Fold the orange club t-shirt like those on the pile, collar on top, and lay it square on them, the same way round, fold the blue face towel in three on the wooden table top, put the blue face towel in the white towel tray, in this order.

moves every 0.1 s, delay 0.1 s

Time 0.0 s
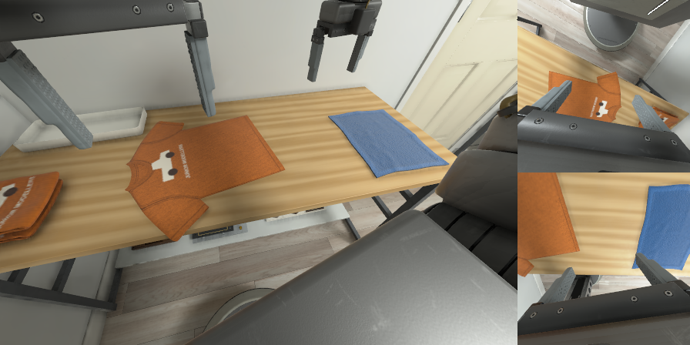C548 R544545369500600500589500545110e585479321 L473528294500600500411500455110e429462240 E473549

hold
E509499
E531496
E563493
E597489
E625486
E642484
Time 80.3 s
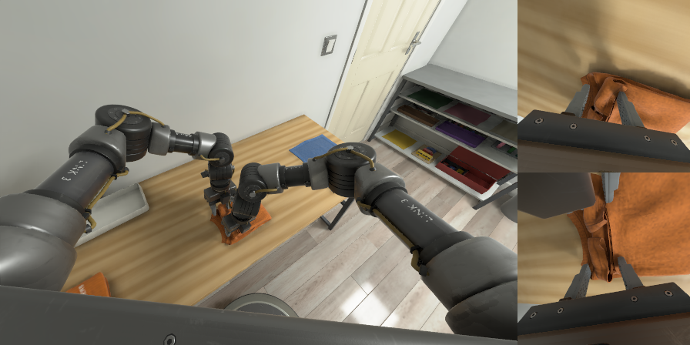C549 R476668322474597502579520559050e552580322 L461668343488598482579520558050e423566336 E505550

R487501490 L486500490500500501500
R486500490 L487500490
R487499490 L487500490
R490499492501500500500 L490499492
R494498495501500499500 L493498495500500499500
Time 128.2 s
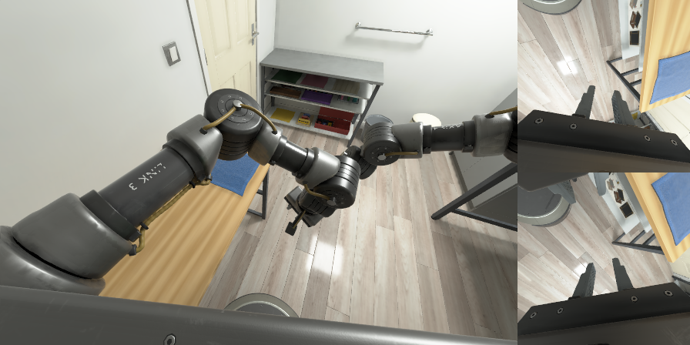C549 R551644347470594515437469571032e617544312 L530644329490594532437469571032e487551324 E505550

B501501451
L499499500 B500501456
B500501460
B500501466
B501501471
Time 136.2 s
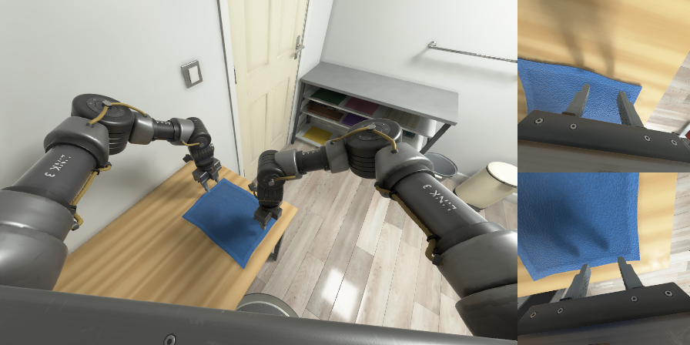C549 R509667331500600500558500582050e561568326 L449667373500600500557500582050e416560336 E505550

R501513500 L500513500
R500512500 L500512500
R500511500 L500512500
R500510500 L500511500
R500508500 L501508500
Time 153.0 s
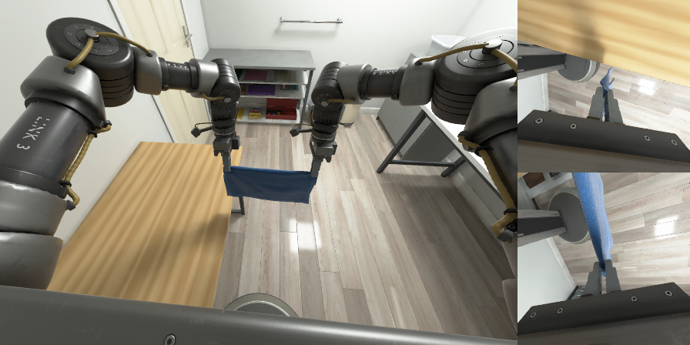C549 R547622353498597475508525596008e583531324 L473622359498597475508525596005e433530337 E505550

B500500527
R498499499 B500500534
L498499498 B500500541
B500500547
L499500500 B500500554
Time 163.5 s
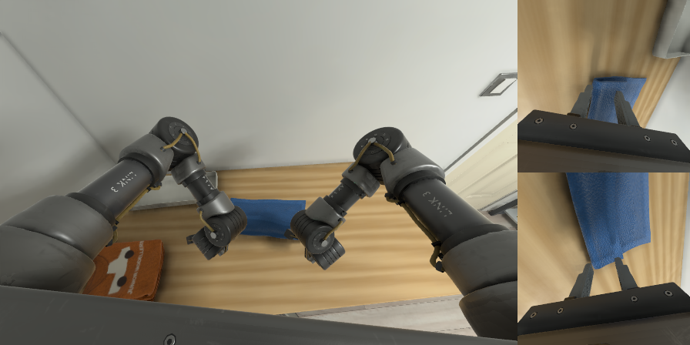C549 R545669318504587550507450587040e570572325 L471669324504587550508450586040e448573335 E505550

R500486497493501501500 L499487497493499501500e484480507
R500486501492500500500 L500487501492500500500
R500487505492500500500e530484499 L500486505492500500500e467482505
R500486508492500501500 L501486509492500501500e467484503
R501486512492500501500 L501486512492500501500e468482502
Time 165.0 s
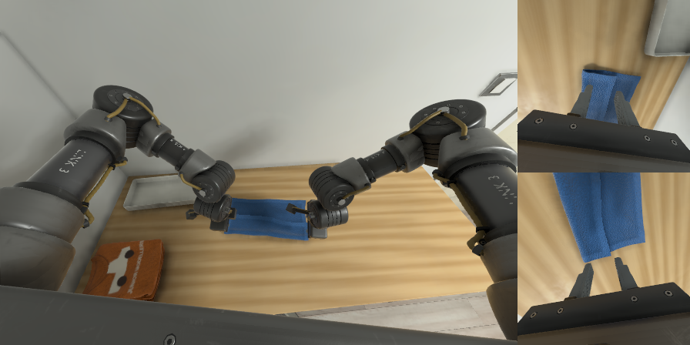C549 R545658325502596528508472596040e590556324 L472658331502596528508472596040e428557338 E505550

R502505524492500501500 L502505521492500500500
R502506524491500501500 L502506523492500501500
R503506525492500501500 L502506524492500501500
R504506526492500501500 L502506523491500501500
R503506526492500501500 L503506523491500500500
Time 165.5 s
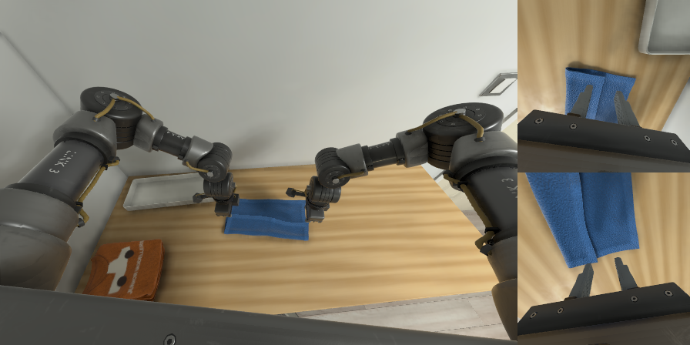C549 R546661337501599515508485599040e596557323 L473661342501599515508485599040e422557337 E505550

R502506526491500501500 L503506523492500500500e507499501
R502506525491500500500 L502506523492500501500e510502501
R503506525492500500500 L502505523492500501500e513502501
R503505523493500501500 L502505521492500501500
R502504520494500501500 L502504519494500500500
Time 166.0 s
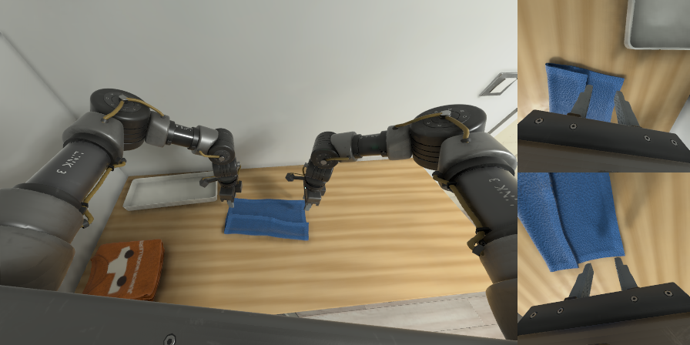C549 R548664350500600500508500600040e591558324 L474664353500600500508500600040e426558338 E505550

R501503515495500501500 L502504514495500500500
R501502511497500500500 L501502510497500500500
R501501506498500500500
hold
L500500500
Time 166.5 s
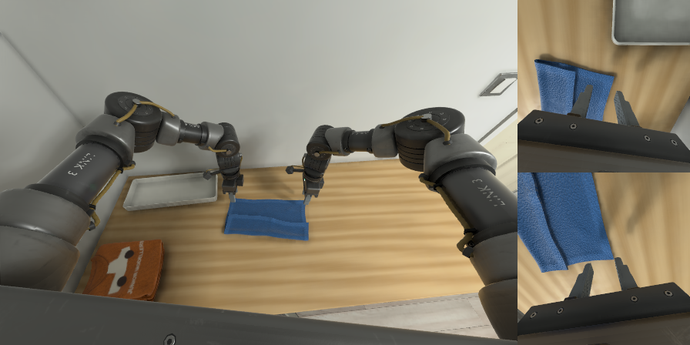C549 R548665356499600493508507599040e585561325 L474665358500600493509507599040e431560338 E505550

hold
hold
R499503500 L499503499
R498506501 L498506498
R498509501 L497509498
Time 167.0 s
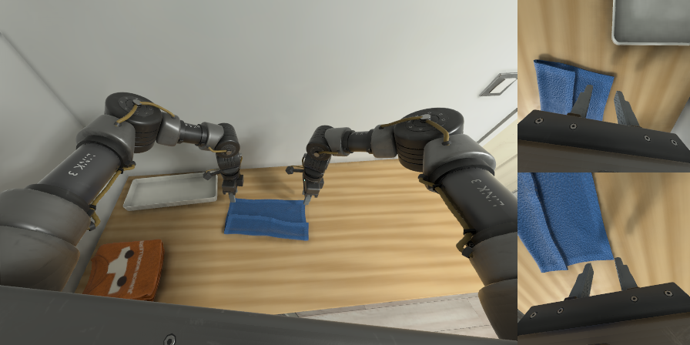C549 R548666356499600493508507599040e585561325 L474666358500600494509506599040e431560338 E505550

R498511502 L498512498
R498514501 L498514499
R498515501 L499515499
R499514501 L499514499
R500512501 L500512499
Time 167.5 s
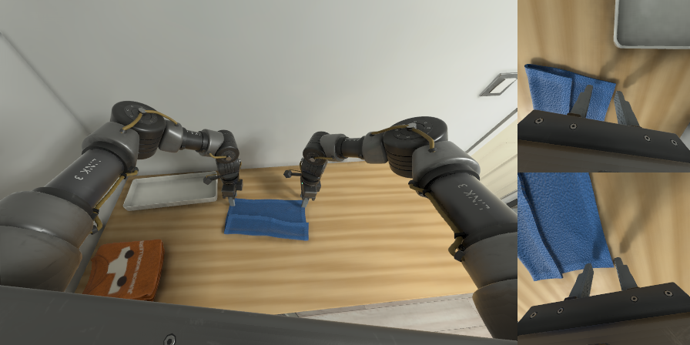C549 R547672356499600493508507599040e582566325 L473673358500600493509507599040e432565337 E505550

R500510499e496505500 L500509500
R500506500e497502500 L500506500
R500503500e497500501 L500503500
Re500501500
L500503500499500501500
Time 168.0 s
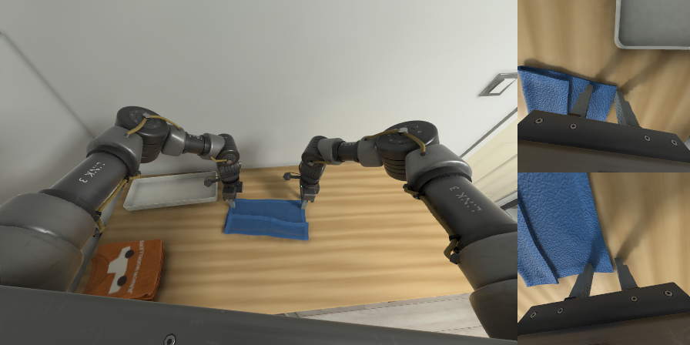C549 R547676357499600493508507599040e580568326 L473675358500600494509506599040e432567337 E505550

hold
hold
hold
R500501500500500500497 L500503500500500500497
hold
R500501501500500500497
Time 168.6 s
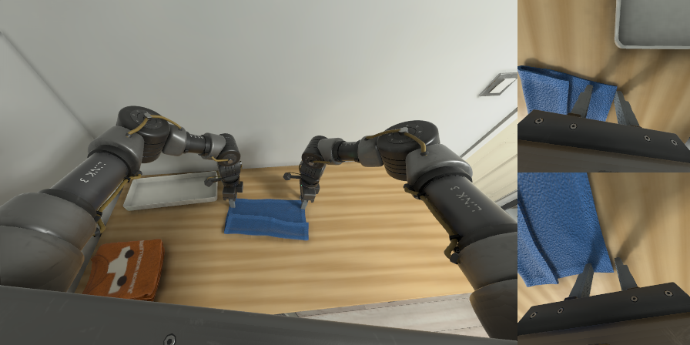C549 R547676357499600493508507599037e580568325 L473675358499600494508506599040e433567337 E505550

R500501501 L500503499499500500497
R500501501500500500497
L500503499499500500497
R500501501500500500497
L500503499499500500497
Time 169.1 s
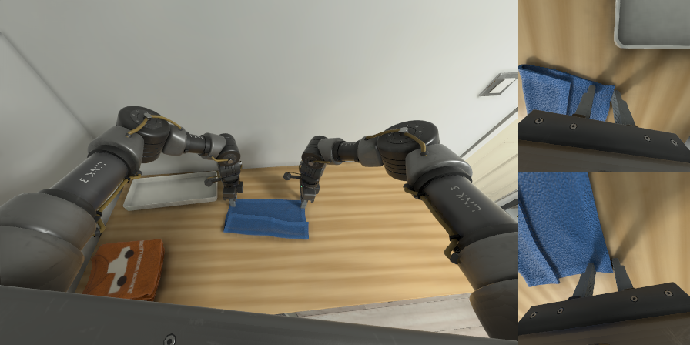C549 R547676357499600493508507599032e580568325 L473675358499600494508506599031e433567337 E505550

R500501500500500500497
L500503499499500500497
R500501501501500500497
L500503499499500500497
R500501501500500500497
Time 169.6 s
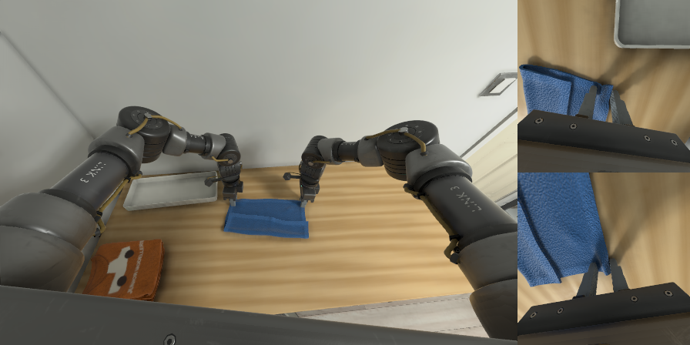C549 R547676356499600493508507599023e580568325 L473675358499600493508507599026e433567337 E505550

L499503499500500500497
R501501501500500500497
L499502499500500500497
R500501500500501500497
R500502500 L499503500499500500497
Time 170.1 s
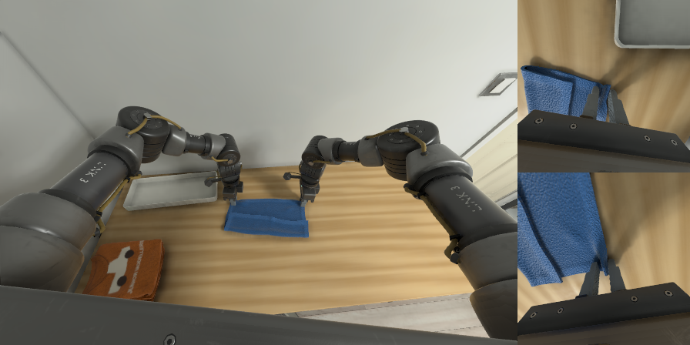C549 R547676357499600493508507599018e580568325 L473675358499600494508506599018e433567337 E505550

R500502500500500500497
L500502500500500500497
R500501501500500500497 L500503500500500500500
L499503500500500500497
R500502501501500500497
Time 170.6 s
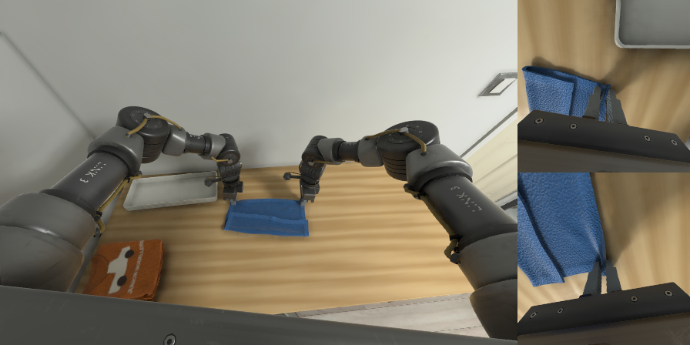C549 R547676357499600493508508599010e580568325 L473675358500600493508507599013e433567337 E505550

hold
L499503500499500500497
hold
hold
hold
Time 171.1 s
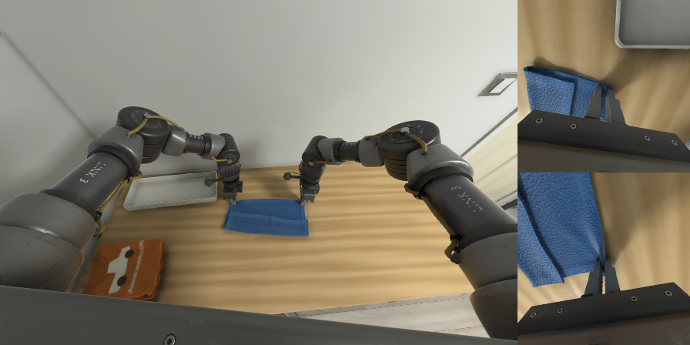C549 R547676357499600493508507599006e581568325 L473675358500600493508507599010e433568337 E505550

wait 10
R500502500500500499497 L499503500500500501497
hold
L499503500500500500497
L499503501
hold
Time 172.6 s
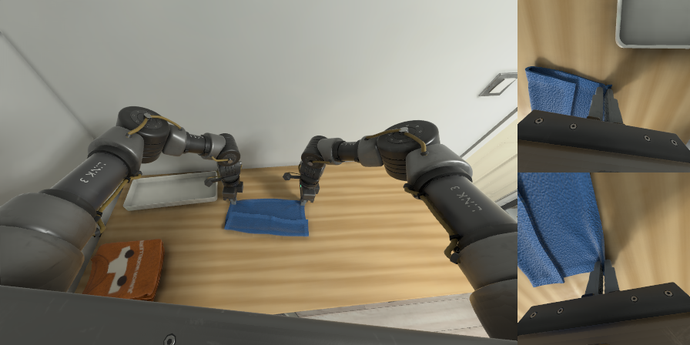C549 R547675357500600493508507599005e580568326 L473675358500600493509507599005e433567338 E505550

R501502501
L499503501501500501497
R500502501500500500504 L499503501501500501504
L499503501500500500504
hold
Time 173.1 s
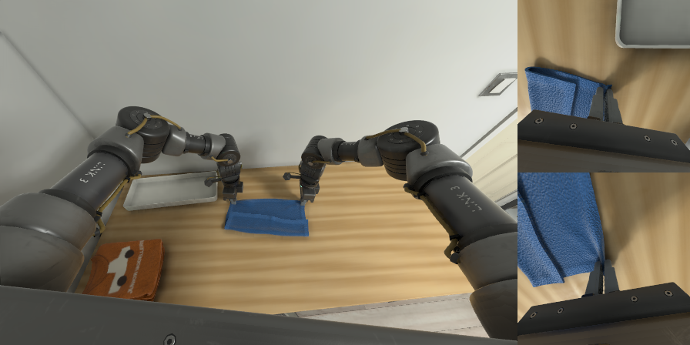C549 R547675357499600493508507599005e580568326 L473675358499600493509507599005e433567338 E505550

hold
R501499500501500500500 L499501501501500501500
R501496500502500500500 L499499500503500501500
R501492499503500500500 L499496500504500500500
R500489498505500499500 L499492499505500499500
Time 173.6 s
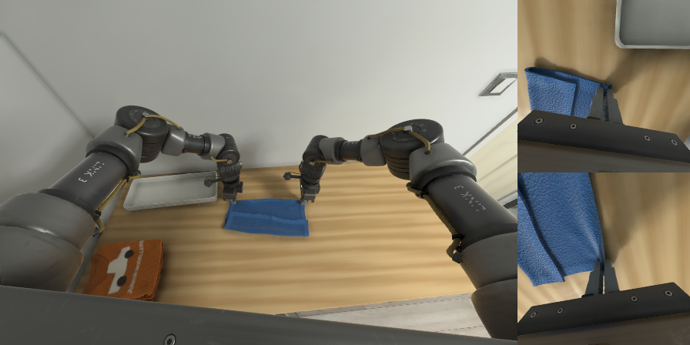C549 R547674356499600495508505600005e582567325 L473675358499600495509505600004e432567337 E505550

R500486496506500499500 L499490498505500499500e491489501
R500486495506500499500 L499490496506500500500
R500487495506500500500 L499491496506500500500
R500488494506500500500 L499492496506500500500
R499488493507500500500 L499492495506500499500
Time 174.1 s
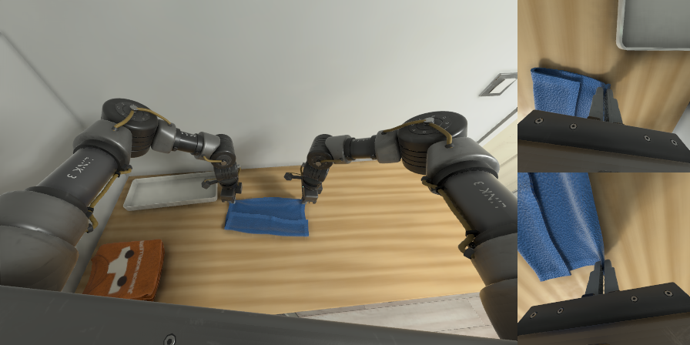C549 R547668354500600505508495600005e588562325 L473671356500600505508495600004e428563338 E505550

R499488491507500499500 L500492494507500499500
R499489489506500499500 L500493493507500499500
R499489488506500499500 L499493492507500500500
R499492488506500500500 L499495492506500500500
R499495488507500500500e503495499 L499496491506500500500
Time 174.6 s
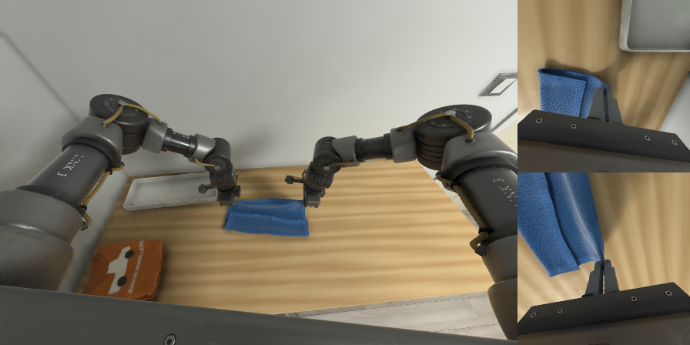C549 R547663349501599516508484598005e593558324 L473667353501599516508484598004e424561337 E505550

R499498487507500499500 L499498491507500499500
R499499487507500499500 L499499491507500499500
R498499486507500499500 L499500490507500499500
R499500486507500500500 L499500490507500500500
R499501486507500499500 L499500490507500500500
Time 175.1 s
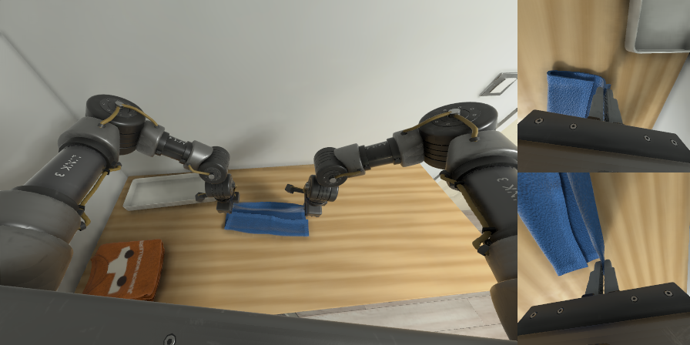C549 R546661343502596528508472596005e594557323 L472666348503596528508472596004e422561337 E505550

R499501486506500499500 L499500491507500500500
R499502487506500499500 L499501491506500499500
R499502487506500499500 L499501492506500499500
R499504488507500499500 L499502492506500500500e501513498
R498507488507500500500e495517499 L500504493507500500500e501518498
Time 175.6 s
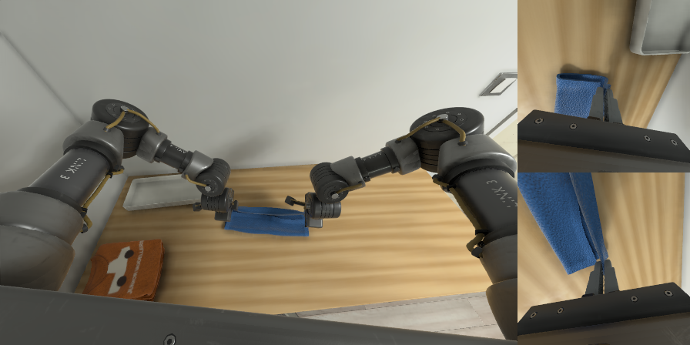C549 R546662336503593538508462592005e592560324 L472666344503592538508462592004e423563337 E505550

R499510489506500500500e498524497 L500505493507500500500
R499511489506500499500e496525498 L500506494506500499500
R500510491506500499500e491519499 L500505494506500499500
R499510491506500499500 L499506494506500499500
R499510492505500499500 L499505494505500500500
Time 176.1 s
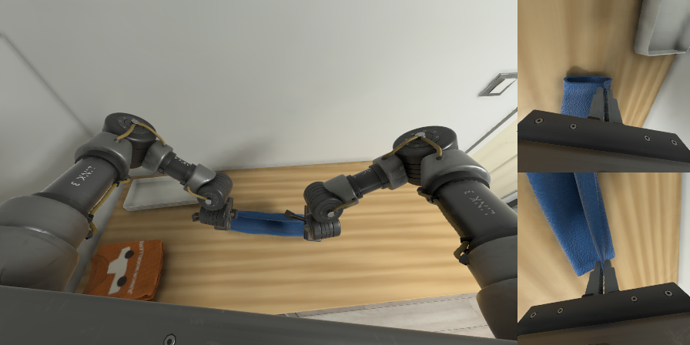C549 R545667331504588547507453588005e589570323 L472669341504588547507452588004e424570336 E505550

R499509493505500499500 L500504496504500500500e502514497
R500507495504500500500 L500504497503500500500e498515496
R500505497 L500503498503500500500e496515496
R500503499501500500500
hold
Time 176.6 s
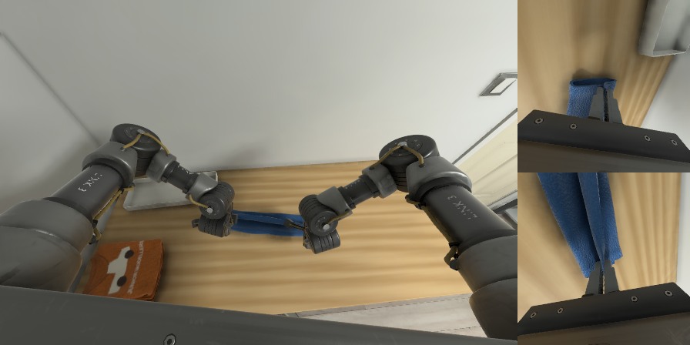C549 R545670328504585552507447585005e585575323 L472670339504585553507447585004e425577334 E505550

hold
hold
hold
R500499499496500500535 L499499499495500500536
R500498498491500501500 L499498498491500500500
R500497498488500501500 L500497498488500501500
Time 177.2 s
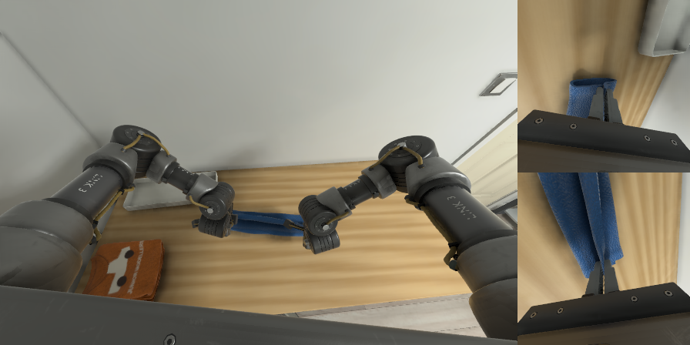C549 R545671328504586551507449585005e585575323 L471671339504586551507449585004e424577334 E505550

R500497498488500501500 L501497498488500501500
R499497498488500501500 L500496498488500501500
R499497498489500502500 L499497498489500501500
R499497499493500501500 L500498499493500501500
L500499499
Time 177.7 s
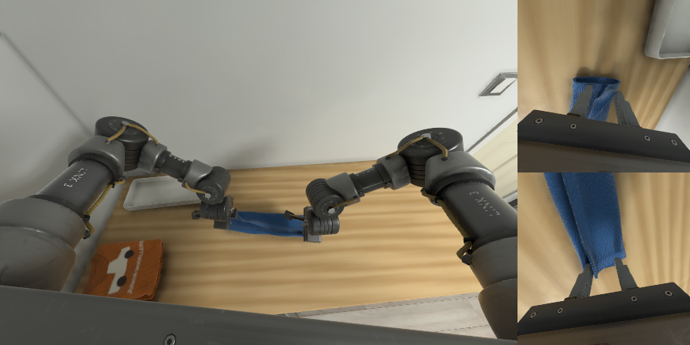C549 R545669327503594533508467594040e592570322 L471669338503594533508467594040e420572335 E505550

hold
hold
hold
hold
R500500499498500500500 L501500501497500500500
R500500498495500501500 L501500501495500500500
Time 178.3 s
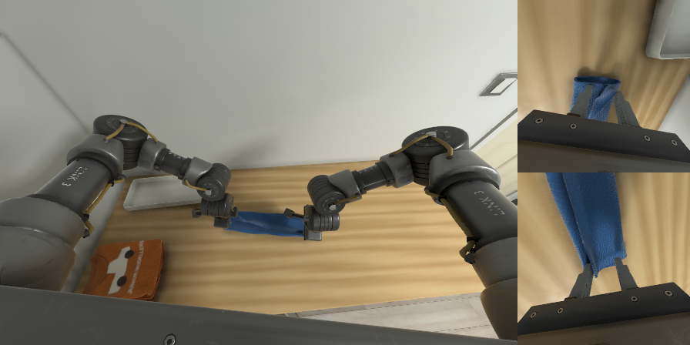C549 R545669327503595531508469595040e593569322 L471669338502595531508469595040e420571335 E505550

R500500498493500501500 L501500501492500500500
R501500497491500501500 L501500500489500501500
R500499496489500501500e503493500 L501500499487500501500
R500499495488500501500e503491501 L501500497486500501500
R499499493487500501500e502493501 L500500493486500501500
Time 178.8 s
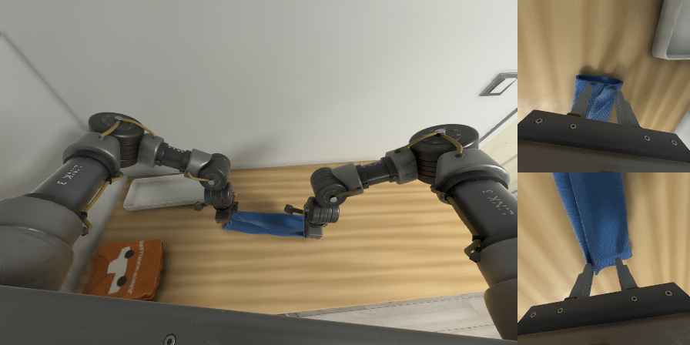C549 R545669326501599516508484598040e595567322 L472669338501599514508486599040e419569335 E505550

R499499490487500501500 L500500490487500501500
R499499488488500501500 L499500485488500501500
R499500487490500501500 L499500482490500501500e504498501
R499500487493500501500 L499500481493500501500e501500500
R499500487 L499499482496500501500e500500500
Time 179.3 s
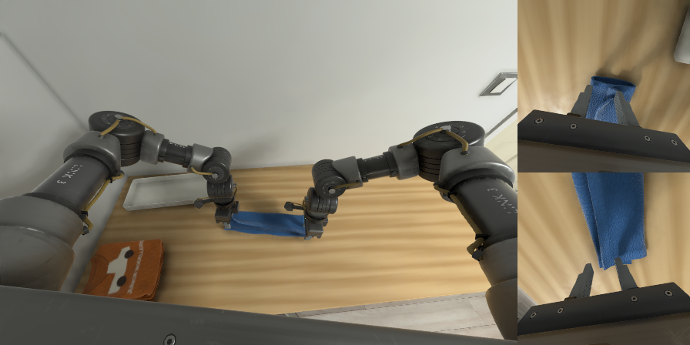C549 R544669320500600497508503600040e596566322 L472669331500600494508506599040e419569335 E505550

R499499488498500500500 L498500483497500500500
R499499489498500500500 L498499487
R499498494 L499498492
R500497497 L500496496501500500500
R500492500 L500492499502500500500
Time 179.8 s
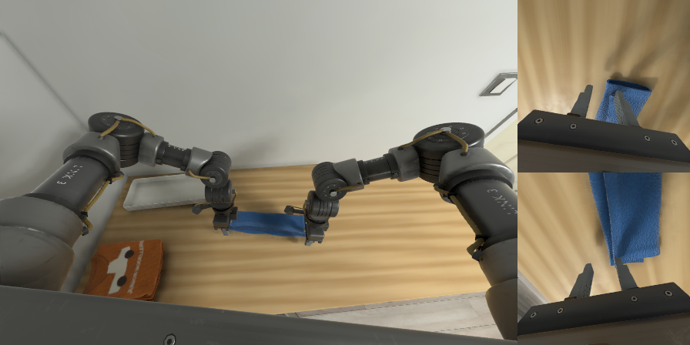C549 R544668316499600493508507599040e596566321 L471668325500600490508510599040e419569335 E505550

R500488501501500500500 L500488499502500500500
R500486501 L500486500502500500500
R500487501 L500486500502500500500
R500489501 L500488500
R500492501 L500491500501500500500
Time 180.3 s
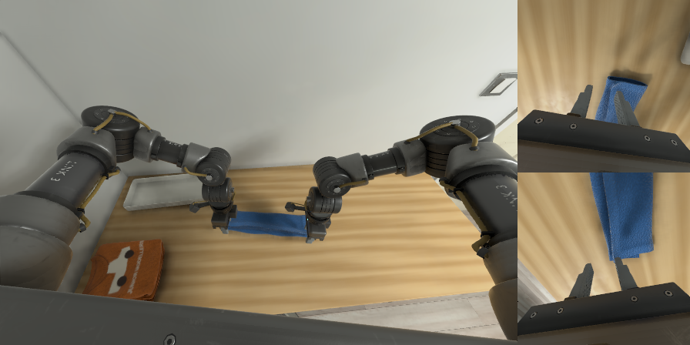C549 R544662316499600494508506599040e597562322 L471662325500600494508506599040e418566336 E505550

R500495501
hold
L500500500
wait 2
R500499501501497500526 L500498501501503500526
R500497502502493500500 L500496501501506500500
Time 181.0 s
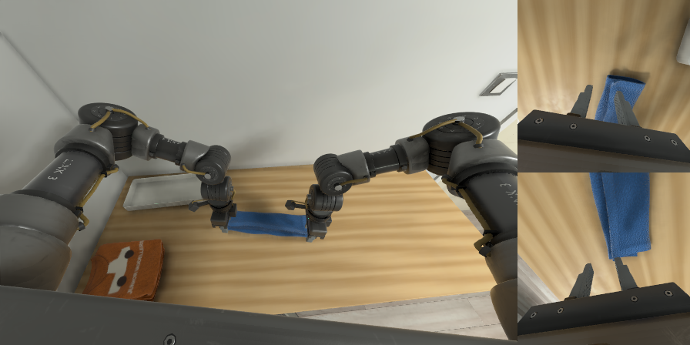C549 R544661316499600494508506599040e597561322 L471661325500600495508505600040e418564336 E505550

R500495503502490500500 L500495502501510500500
R500494504502487499500 L501494503502513500500
R500493505502485499500 L501494505503515500500
R500493506502484500500 L501493505503516500500
R499494506502483500500 L501494505502517500500
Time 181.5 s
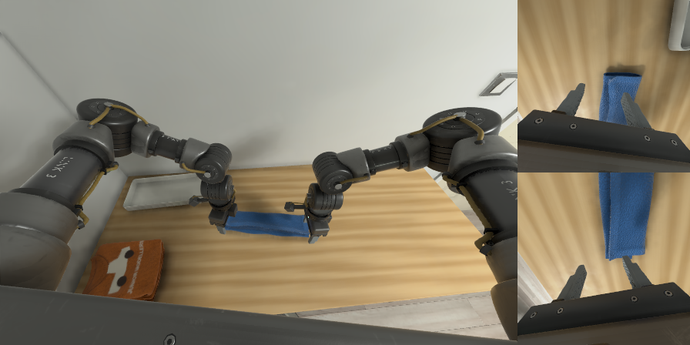C549 R544658318501600497491503600066e596558323 L471658326499600498526502597066e419562336 E505550

R499495505503483500500e495489503 L501494504502517500500e504491501
R499495505503483499500e494492502 L501495504502517500500e505492501
R499495506503483499500e496494501 L501496504503517500500e504493501
R498496506502483500500e498495501 L502497505503517500500e502494501
R499498506502483500500 L502497505503517500500
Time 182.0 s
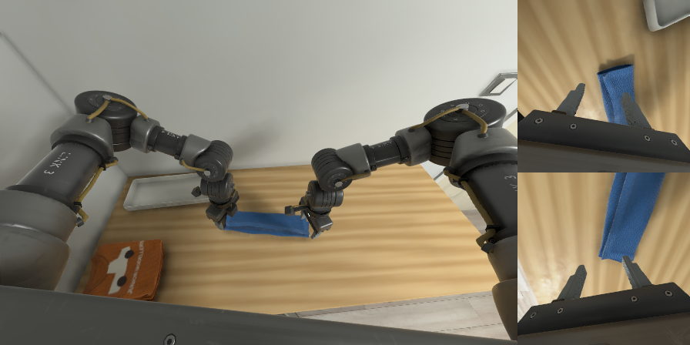C549 R544656321502600502462499593066e594555323 L472656328499600502553499585066e420558337 E505550

R499498505502483500500 L503497504502517500500
R498498505503484500500 L503498504502516500500
R498499505503484499500 L502499504502516500500
R498500506502483498500 L502500504503517501500
R498500506502483498500 L502501504502517501500
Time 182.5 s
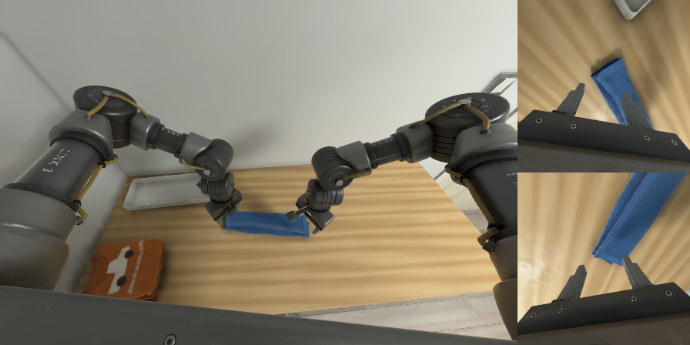C549 R543655324501600507437495578066e594552324 L473655331500600506575496566066e421556337 E505550

R498501506502483498500 L503501503502517502500
R498502505502484498500 L503501504502516502500
R497502505502483498500 L503502504503517502500
R497503505502483498500 L503503504503517501500
R497504505502483498500e492498502 L504504503502517501500e501501501
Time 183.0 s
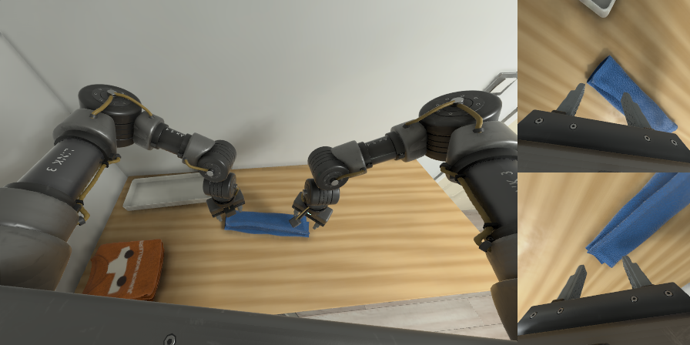C549 R542655327502599510417496556066e591552324 L474655333500599510591496542066e424556338 E505550

R496504505502484498500e492499502 L504504504502516502500e507499501
R496504505502484498500e493500502 L504505504502516502500e508498501
R496506505502484498500 L504506504503516502500
R496506505502484498500 L504505504503516502500
R496506505502485498500 L504506503502515502500
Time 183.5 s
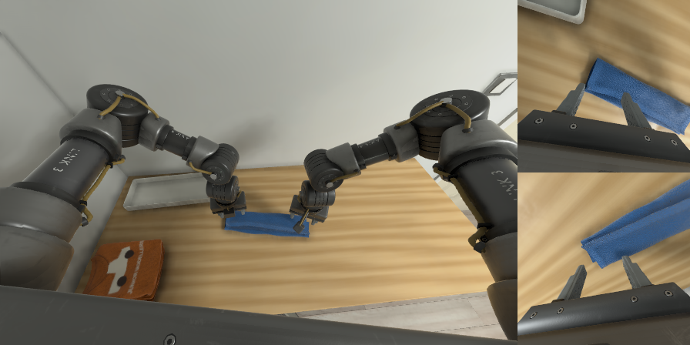C549 R540658329502599514405498530066e588552325 L476658335500599514599498514066e427556338 E505550

R497505504502486498500 L504506502502514501500
R498505503501490499500 L503505501501510501500
R498503502501493499500 L502503501501507501500
hold
R499500500
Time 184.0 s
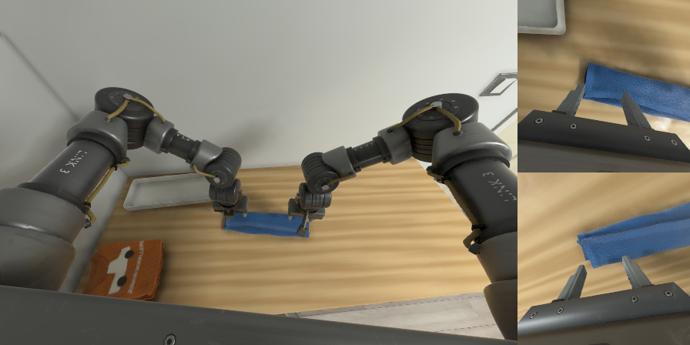C549 R538661331501599517400500510066e586554326 L478661336501599517600500493066e429557338 E505550

hold
hold
R499503500 L500503500
R498506500 L499506500
R498509500 L499509501
R497511500 L498510502
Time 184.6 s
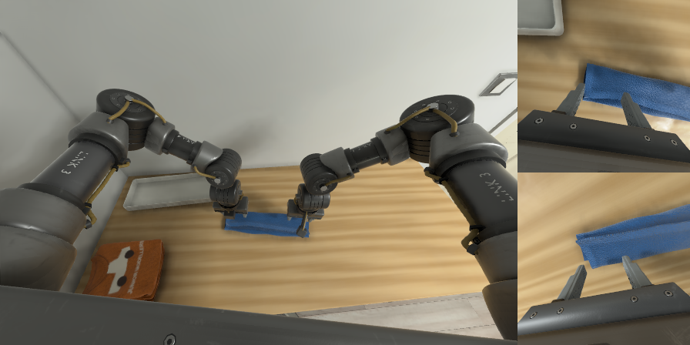C549 R538662331502598517400500509066e585555326 L478662336501598517600500492066e429559338 E505550

R497513500 L499512501
R497514500 L498514500
R499514500 L499515500
R500514500 L500514500
R500513500 L500513500
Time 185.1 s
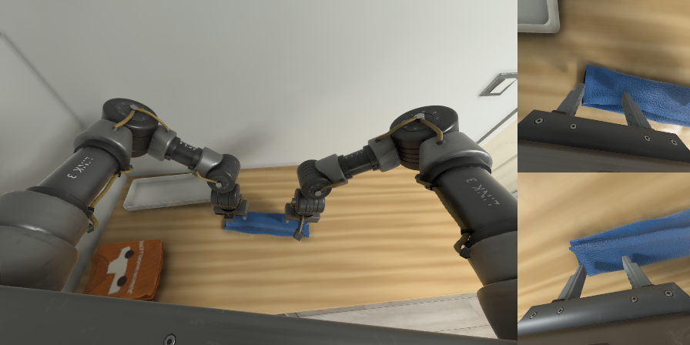C549 R536668331502599517400500509066e583561326 L477668336501599517600500492066e428564337 E505550

R500512500 L500511500
R500508500e504514497 L500509500
R500506499e506513497 L500506500
Re504508498 L500503500
hold
